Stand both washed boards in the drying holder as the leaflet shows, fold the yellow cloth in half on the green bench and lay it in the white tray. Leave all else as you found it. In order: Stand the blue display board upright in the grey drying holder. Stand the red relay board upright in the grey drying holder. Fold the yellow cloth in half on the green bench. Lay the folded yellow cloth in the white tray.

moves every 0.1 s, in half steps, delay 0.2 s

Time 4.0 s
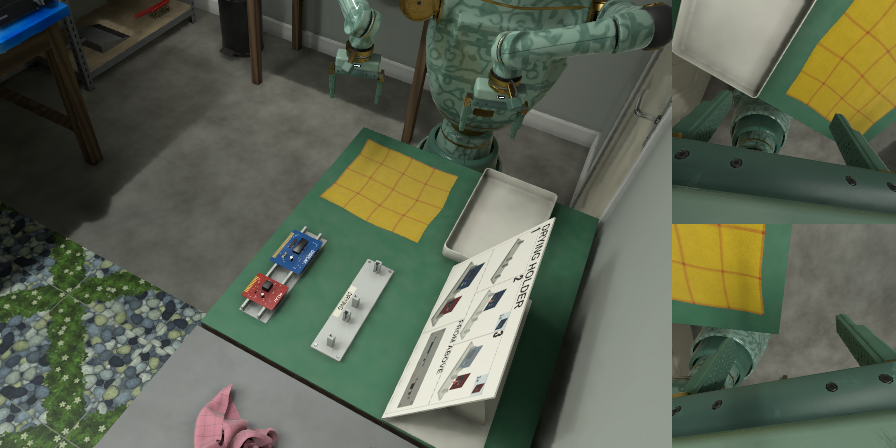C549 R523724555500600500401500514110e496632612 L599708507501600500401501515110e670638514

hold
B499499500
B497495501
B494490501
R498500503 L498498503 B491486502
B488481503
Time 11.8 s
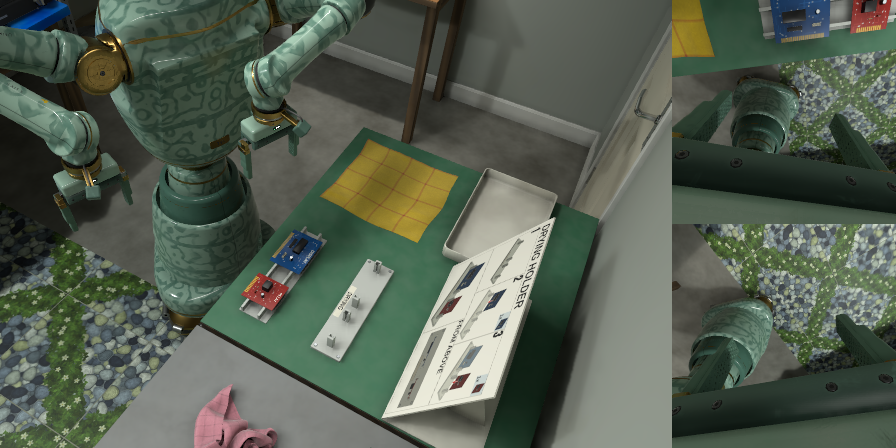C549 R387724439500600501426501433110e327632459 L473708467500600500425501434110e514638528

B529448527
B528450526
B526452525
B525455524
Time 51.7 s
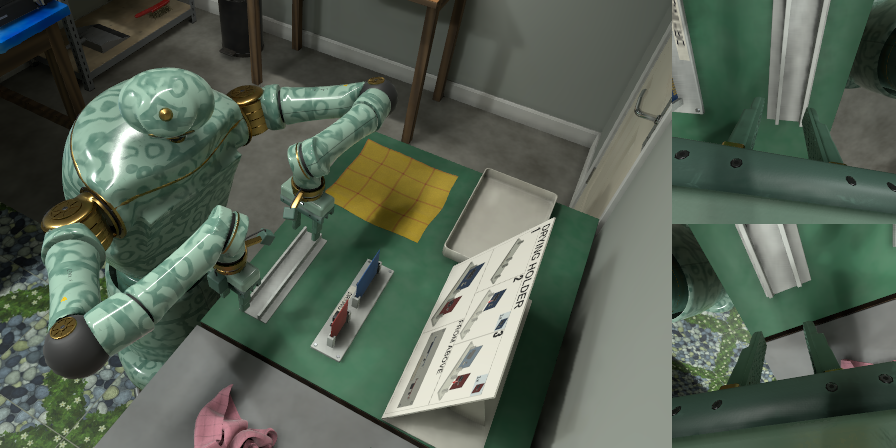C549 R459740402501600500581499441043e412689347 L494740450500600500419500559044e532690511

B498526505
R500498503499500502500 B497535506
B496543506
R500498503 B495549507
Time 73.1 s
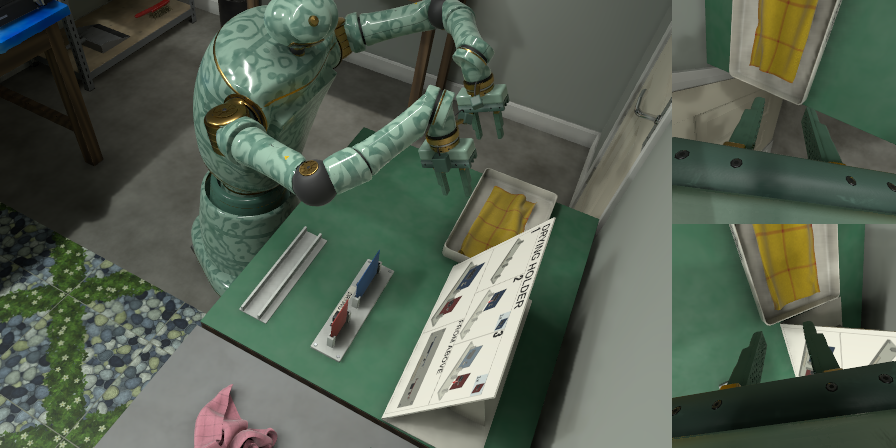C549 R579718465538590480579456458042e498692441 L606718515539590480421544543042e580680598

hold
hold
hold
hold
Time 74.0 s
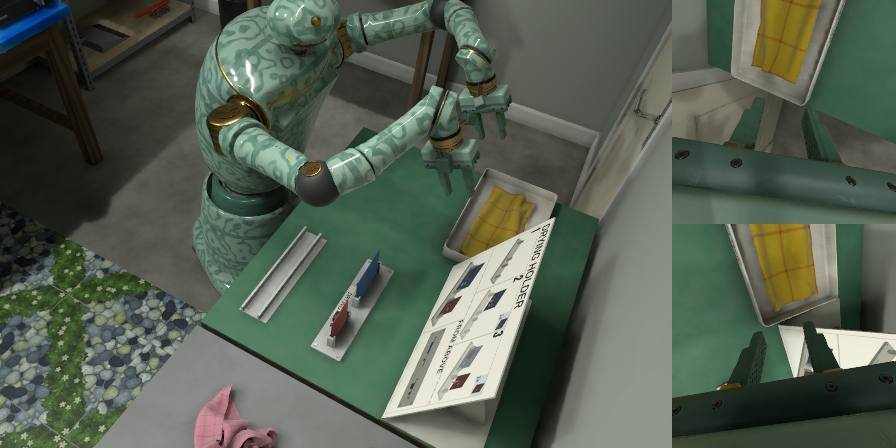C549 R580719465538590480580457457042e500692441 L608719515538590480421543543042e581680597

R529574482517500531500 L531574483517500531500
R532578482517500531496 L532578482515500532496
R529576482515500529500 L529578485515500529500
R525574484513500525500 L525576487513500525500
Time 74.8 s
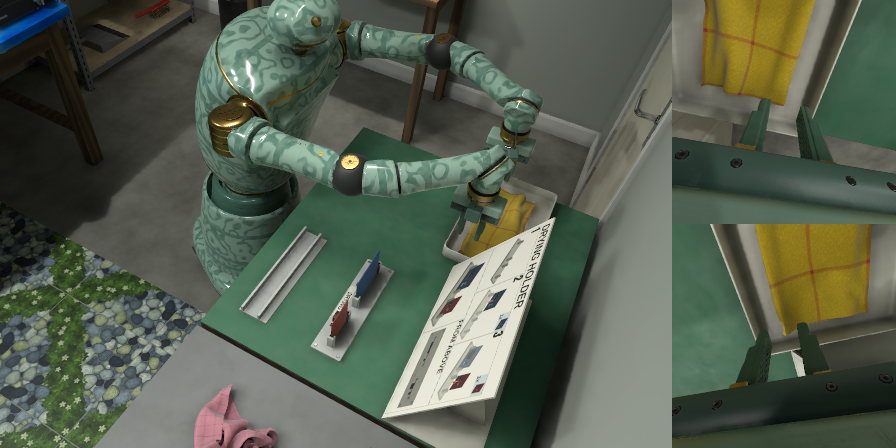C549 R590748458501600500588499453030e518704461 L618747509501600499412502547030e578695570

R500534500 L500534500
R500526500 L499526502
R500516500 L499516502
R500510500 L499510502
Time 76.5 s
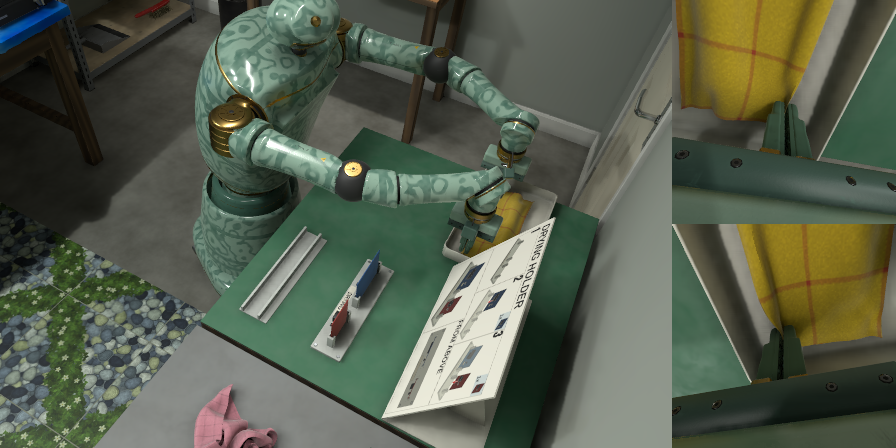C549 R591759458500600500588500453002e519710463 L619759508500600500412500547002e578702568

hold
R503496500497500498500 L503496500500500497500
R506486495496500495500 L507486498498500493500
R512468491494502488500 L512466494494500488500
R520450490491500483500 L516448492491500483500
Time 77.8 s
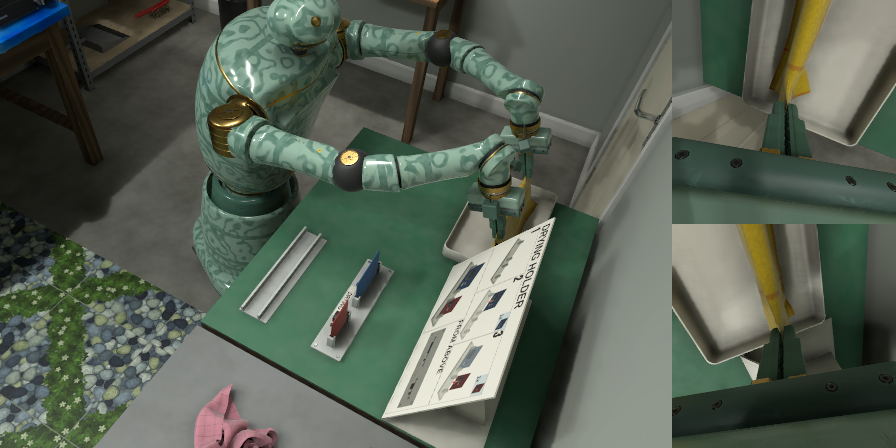C549 R606735450532593483582463456002e517700460 L633735500532593482418537544002e578692572

R540454478485500473500 L540454478487500475500
R538460481487500477500 L536460483487500477500
R527472485491500483500 L525472487491500483500
R516482492494500488500 L516482492494500488500
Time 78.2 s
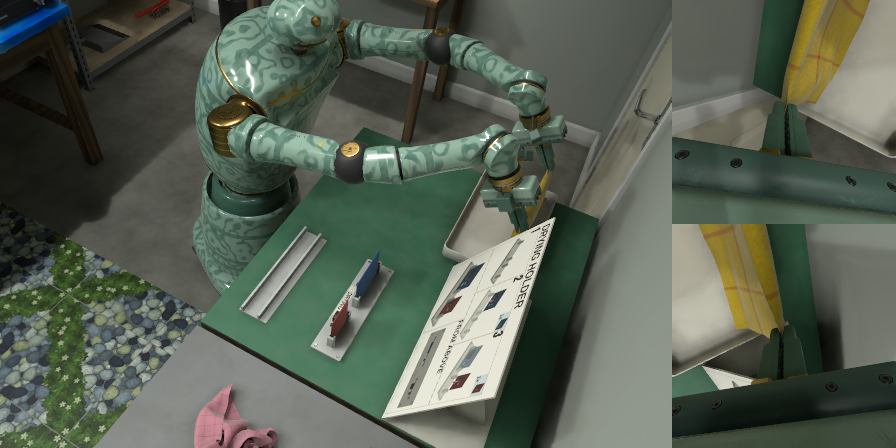C549 R615724445549583474573445460002e517696462 L642724496548584474426555540002e577690571

R506490495 L506490495
hold
R499498502498500499500
hold
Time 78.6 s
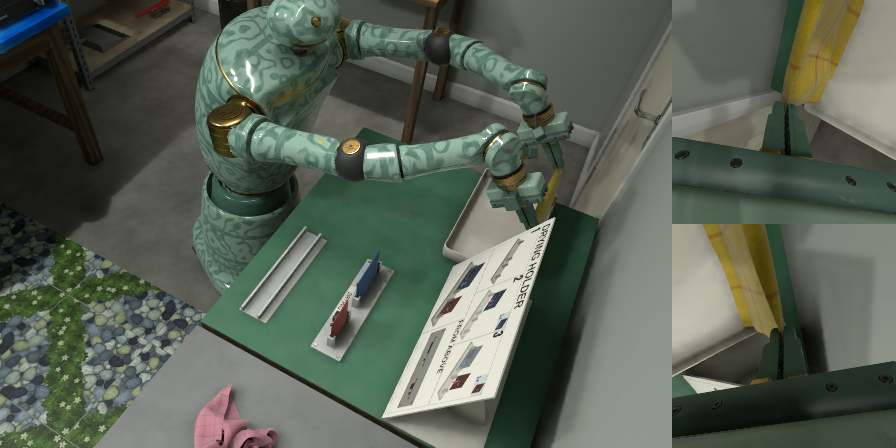C549 R618721443554579471569439462002e518695463 L645721494554579471431561538002e577690570

hold
hold
hold
hold
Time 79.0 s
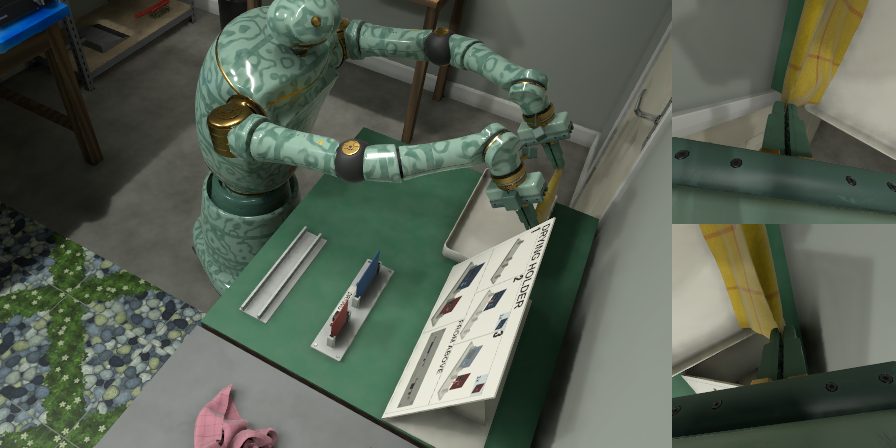C549 R618721444555579471569438463002e518696463 L645721494554579471431561538002e577690570

hold
hold
hold
hold
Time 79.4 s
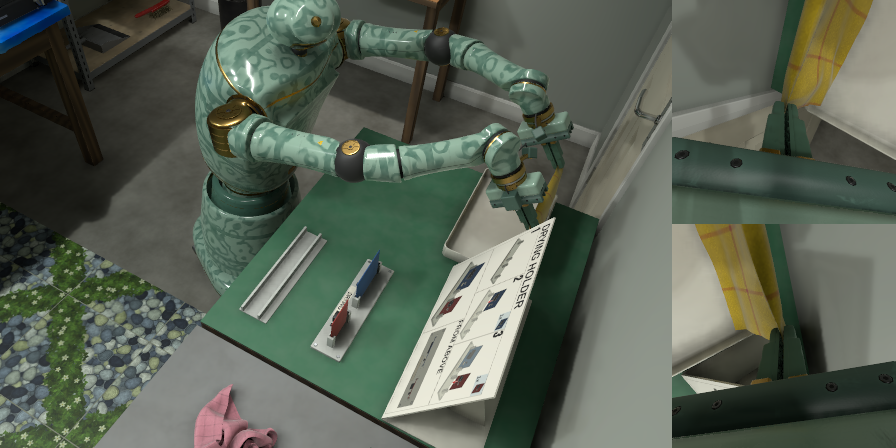C549 R618721444554579471569438463002e518696463 L645721494554579471430561538002e577690570

hold
hold
hold
hold
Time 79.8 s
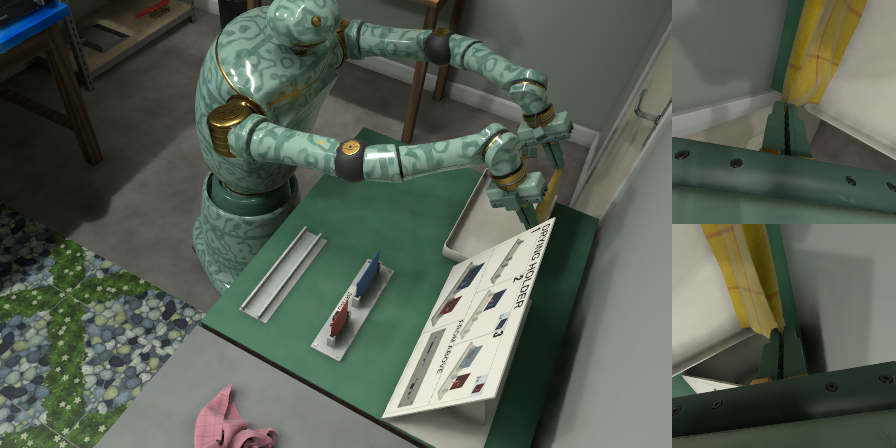C549 R618721444554579471569438463002e518696463 L645721494554579471430561538002e577690570

hold
hold
R504490498498500496500 L504490498496500495500
R512480494496500492500 L511480496495498491500
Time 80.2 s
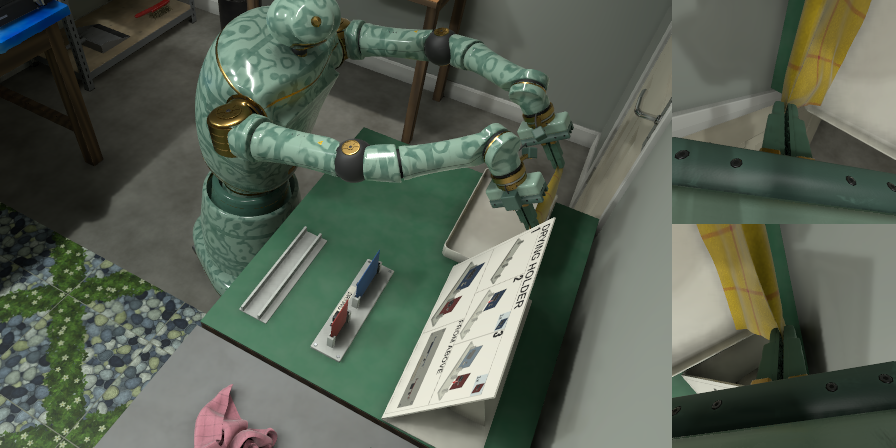C549 R618721444554579471569438463002e518696463 L645721494554579471430561538002e577690570

R524472488491500485500 L524472488492498484500
R536470480486500479500 L536470480487500477500
R545482474485500473500 L547484476485500473500
R548498474485502473500 L547498476485500473500
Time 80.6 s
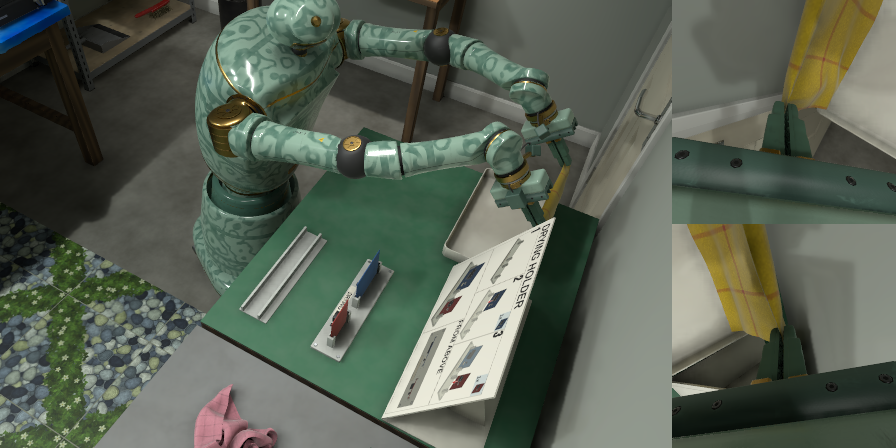C549 R622717442560573468565432465002e518695465 L649717492560573468435568534002e576689569

R535520481489502481500 L532520482490500480500
R513534493493500489500 L513534493494500488500
R488542506500500500500e479520448 L489544507500500500500
R467546517505500509500 L467546517504500511500
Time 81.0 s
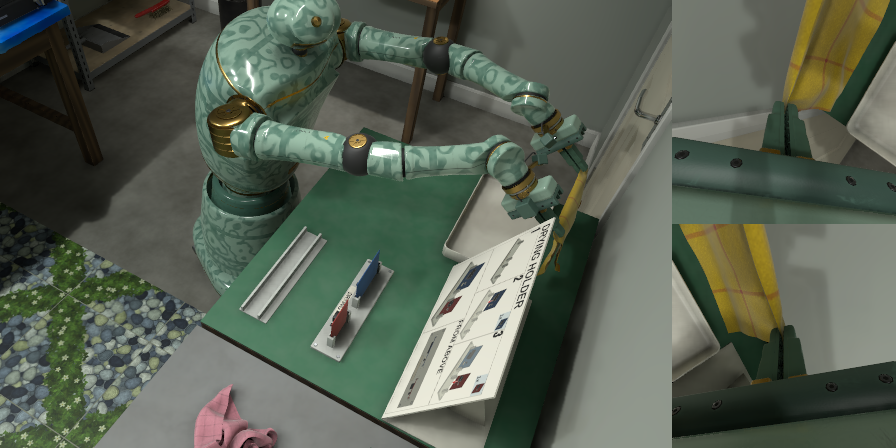C549 R630719437569561462554421471002e521697470 L657719488570560463447580528002e576694567

R447544530509498517500 L447544530509500517500
R436542537514498521500 L436542534513500523500
R432540536514500524500 L432540536513500525500
R435542535515500527500 L433542534514500528500
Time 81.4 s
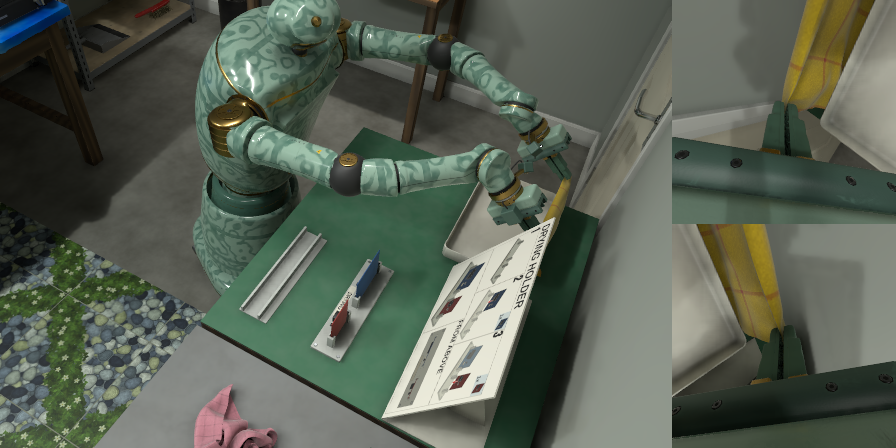C549 R622728442565567464559426469002e515701458 L650728492566566465441575531002e580696574

R437546535515500529500e485502481 L436546534515500529500
R437548535517500531500e490500487 L439550533515500529500
R439548533517500531500 L440550532517500531500
R441550533517500531500 L440550532517500531500
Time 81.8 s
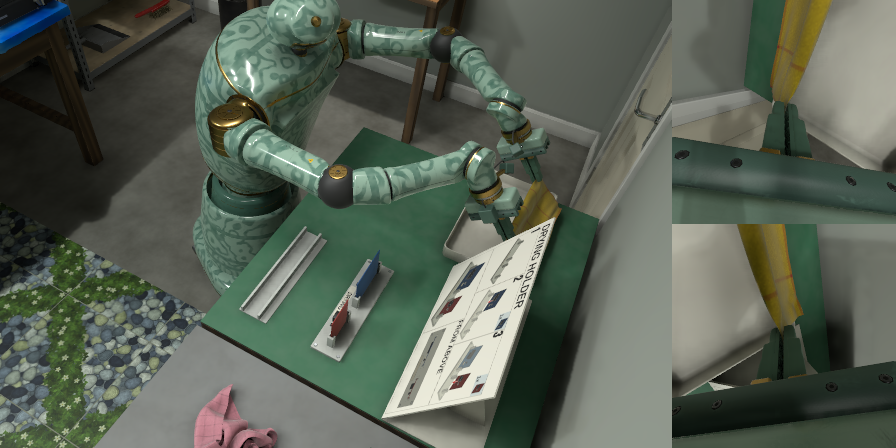C549 R609738448552581472571441462002e510702450 L636738499552581472429559538002e582695582

R447550530516500528500 L445548528515500529500
R454544527514500524500 L450546525512500524500
R459540524511500521500 L457542520510500520500
R465536519508500516500 L467536517509502515500
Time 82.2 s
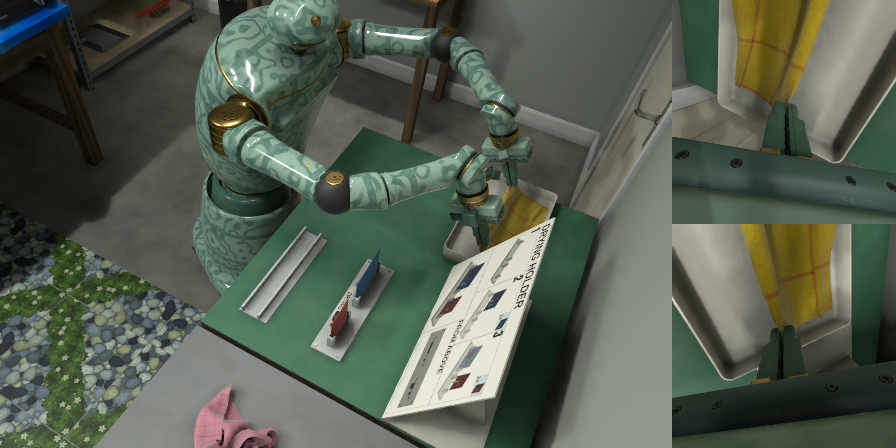C549 R597748455535592481581461456002e508704448 L625748505535592481419540543002e583696584

R477526513507500511500 L477526513507500511500
R485514509505500506500 L484516508504500508500
R491506505
L496500502
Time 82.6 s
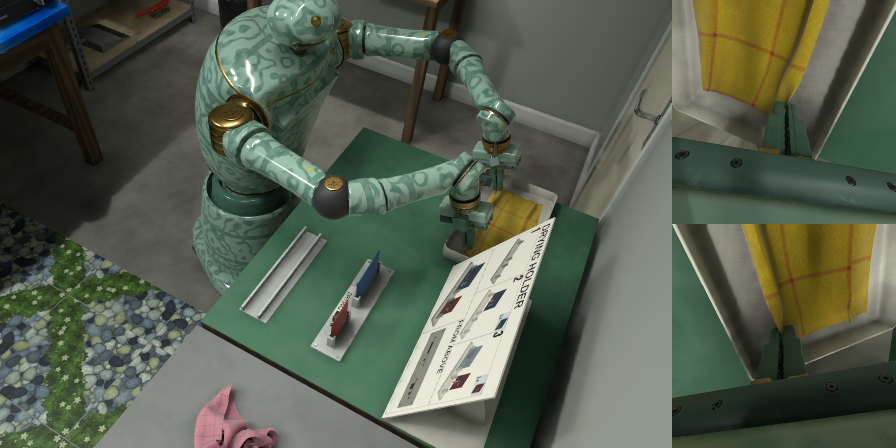C549 R592755458525596487584471454002e508707447 L619756508526596486416529545002e584699585

hold
hold
R500498500499500502524 L499498502500500500524
hold
R499498502
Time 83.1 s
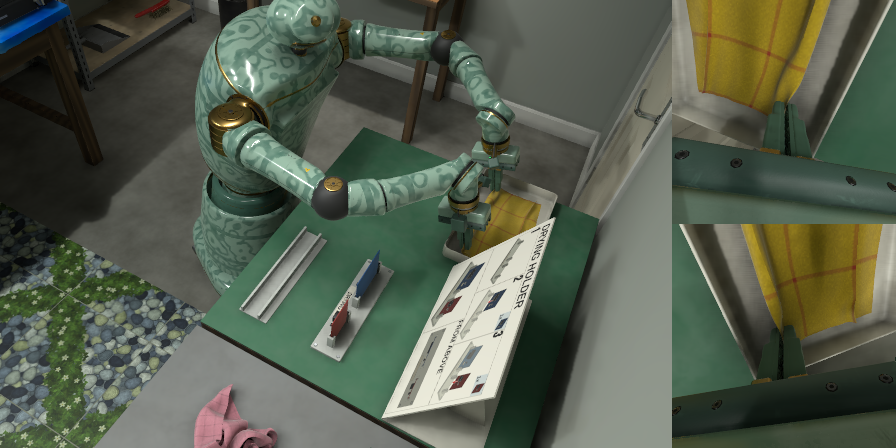C549 R591756458524596487584472454002e507707446 L618756508525596487415528545002e584699585

hold
hold
hold
hold
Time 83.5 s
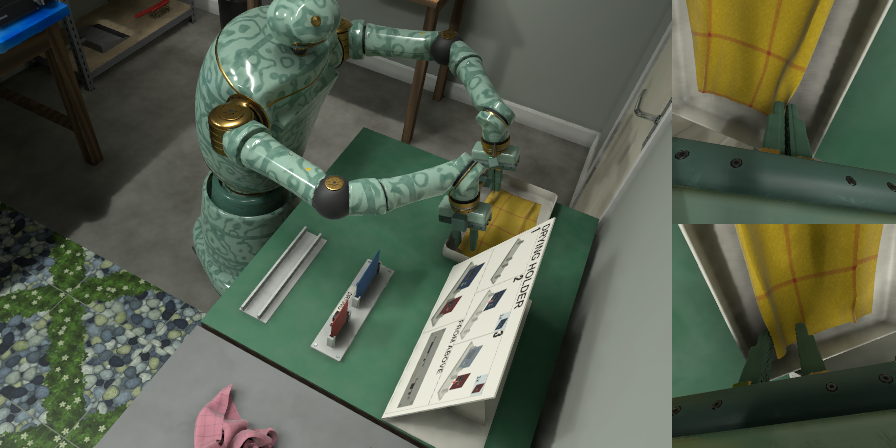C549 R591756458524596487585473454026e508707447 L618756508525596487415528545002e584699585

hold
R499496502
R499486502 L499488502
R499474502 L497474500
R495452504 L493452502
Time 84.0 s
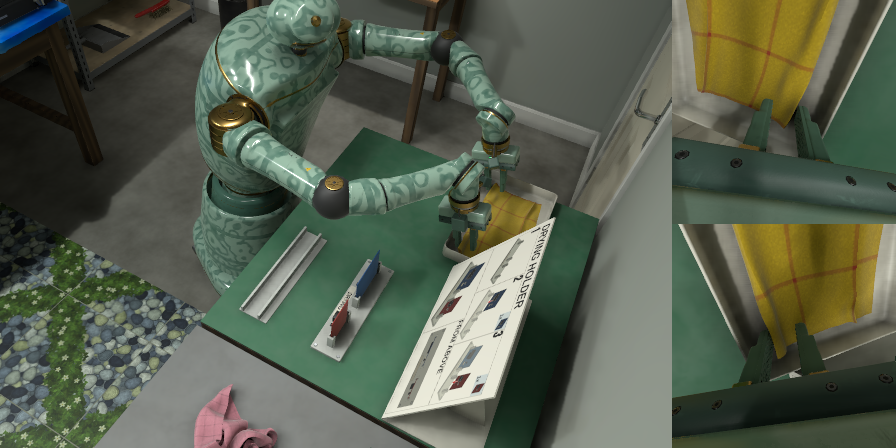C549 R591756458524596487585473454026e508707447 L618756508525596487415528545026e584699585

R488434506501500498505 L488434506500500500505
R469422517 L471422518
R452420526500500500505 L452420526500500500506
R437418535e466438479 L436420534
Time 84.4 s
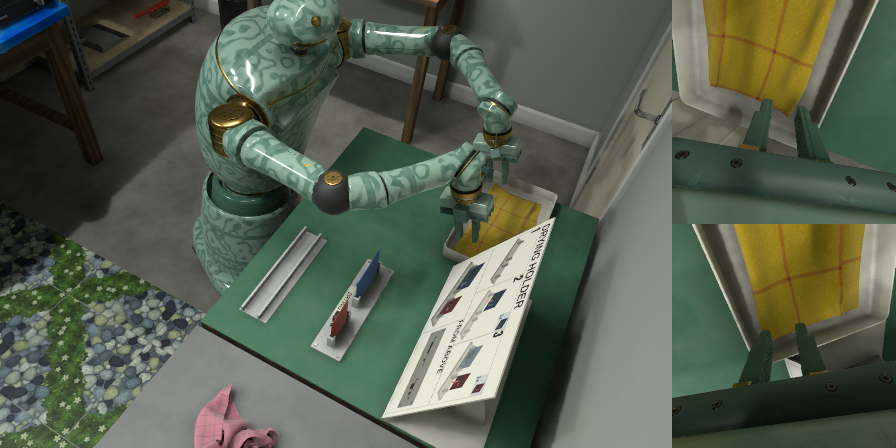C549 R590747459524596487584472454031e507702446 L617747509525596487415528545031e583694586

R432420538502500501506 L428420538500500500505
R429422539 L428422538
R433428537 L432428536
R448446528 L448446528
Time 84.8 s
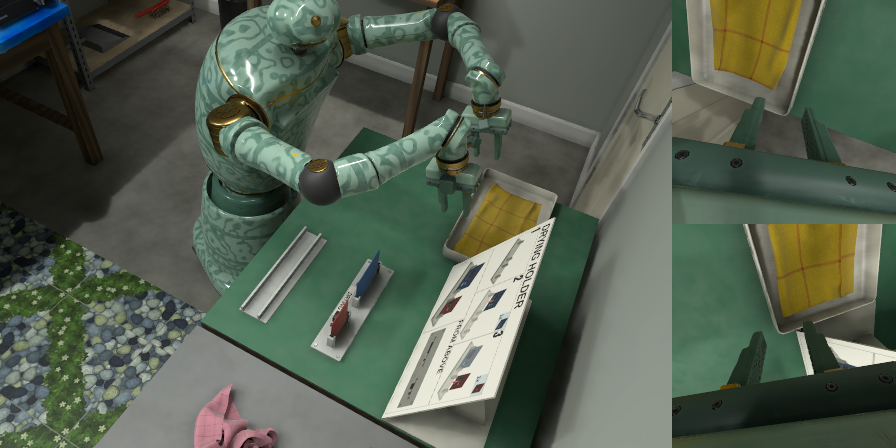C549 R578730465525596487584472454042e500691442 L606731515525596486415529545042e582684595

R467466517 L467466517
R484484508 L484484508
L495494504502500501503
hold
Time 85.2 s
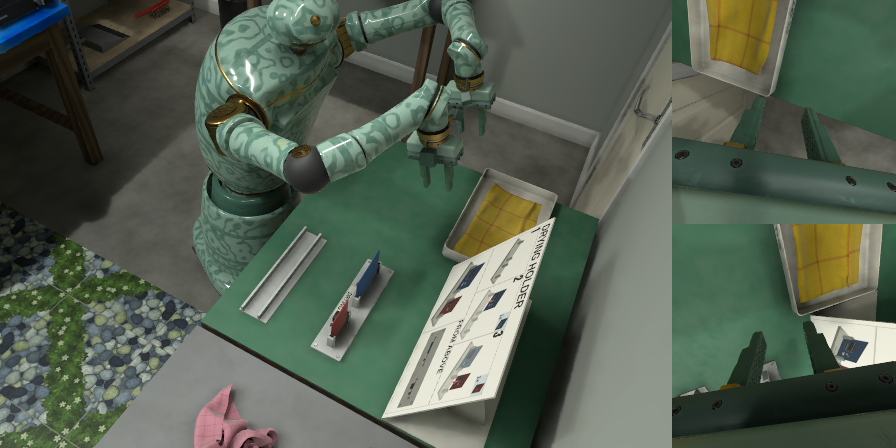C549 R567719471525596487584472454042e494682440 L595719521525596486415529545042e580677600

hold
R499498502
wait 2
R511506496497500498500 L509506492498500499497
R526516490496500495491 L522516482496500495500
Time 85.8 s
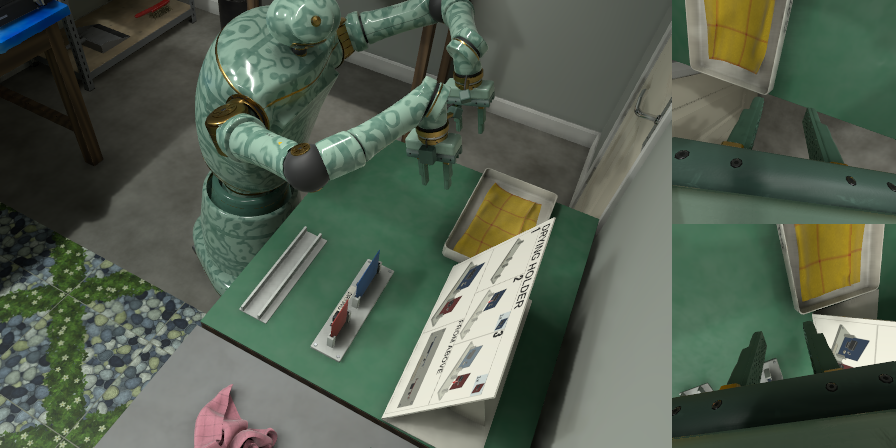C549 R567718471524596487584473454042e494681440 L594719521525596487415528545045e580676600

R549532482495498491500 L541532466495500491500
R567546476493498487491 L557544453493500487500
R580554471491500485500 L569552444492500484500
R585556469491500483492 L573554442491500483475
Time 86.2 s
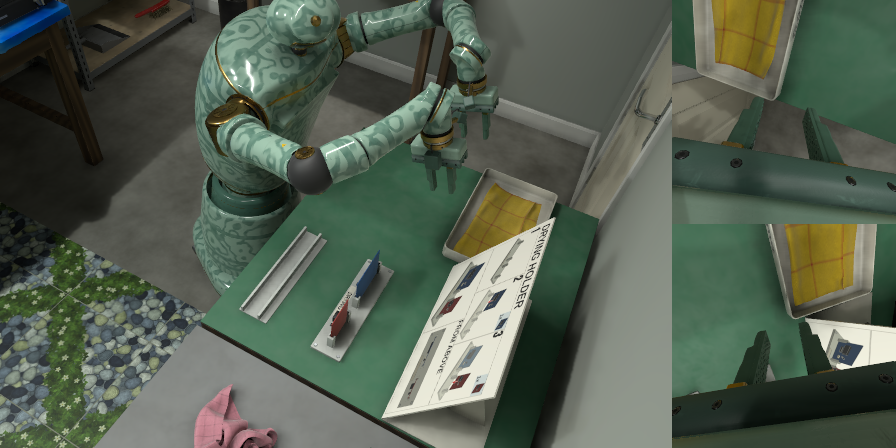C549 R572722469527595485584469455033e496685441 L599722517528595485416532544045e581679598

R586554471491500483500 L574554441491500483500e504540452
R586554471491500483492 L574554441491500483493
R587554469489500481500 L574554441491500483500
R585556469489500481497 L573554442491500483497
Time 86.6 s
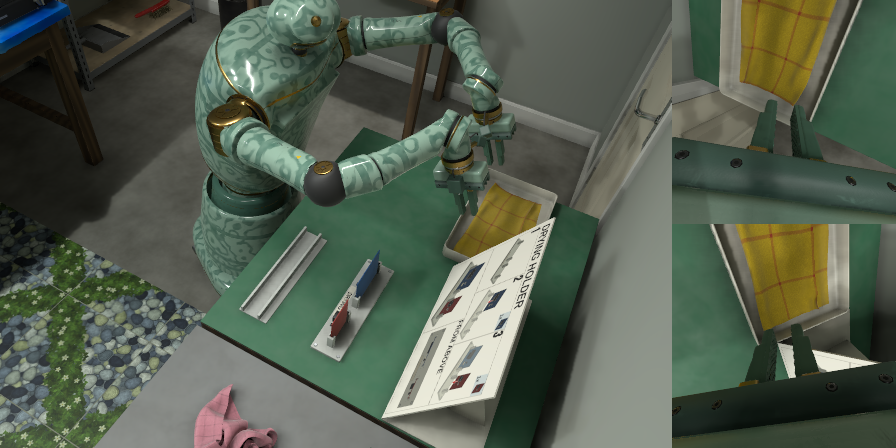C549 R590733463537591480580458457018e504696445 L614734505538591480420543542017e582687588

R576556473491500483500 L564554446492502484500
R564554476494498485500 L556554455493502487500
R545552482496498489500 L539552469495500491500
R527548488 L523548483
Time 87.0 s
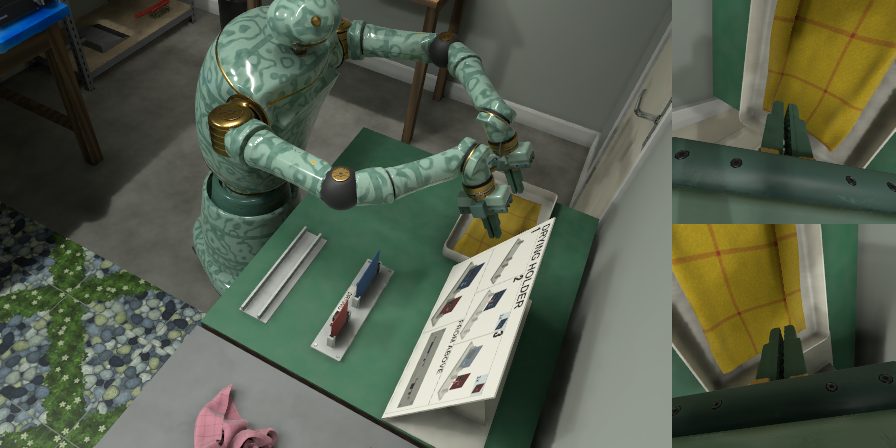C549 R608745457546585474575447460003e512706453 L629746493547585475425553540003e581698576

R512538497498500496500 L511538493498500496500
R504526498 L504528498
R500518500 L498516499498500499500
R500510500 L498508499
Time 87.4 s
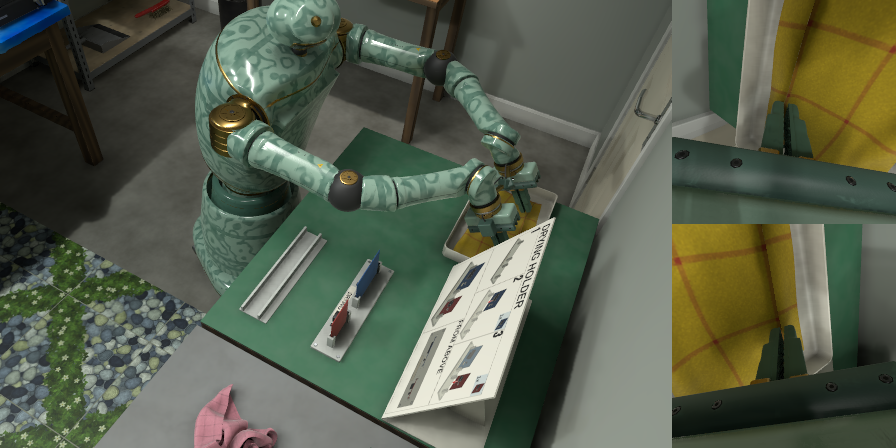C549 R615756454550582473573443462003e515712457 L635756489550582474427557539003e579706570

L499506502
hold
hold
R501504498 L501504498
